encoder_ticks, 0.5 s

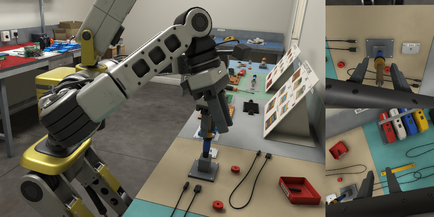R joints 114 56 -76 95 -93 107 49, 481 -321 277, 41 -9 -91, -22 -98 0, 28. L joints 100 0 -80 72 -83 103 -126, 442 -59 144, 0 0 -100, 34 94 0, 50. Torso joints 276. Base. Camera 465 -912 517, -18 92 -35, 98 21 5
3347,2690,1183,3126,987,3267,2604,28,3191,2050,1138,2864,1104,3216,609,50,276,0,0,2048

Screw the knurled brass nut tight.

3348,2689,1183,3125,987,3268,2604,28,3315,2030,1095,2780,1221,3230,564,50,275,0,0,2048
